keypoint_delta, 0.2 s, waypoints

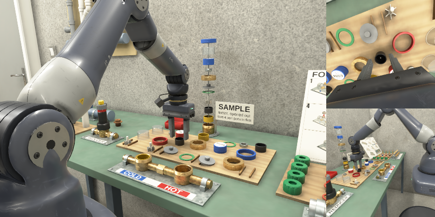R 47 295 818, 0 100 -1, -81 1 59, 49. Base. Camera 340, -1 23 97, 100 4 0

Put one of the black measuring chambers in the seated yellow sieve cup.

R501510500499500500499500500
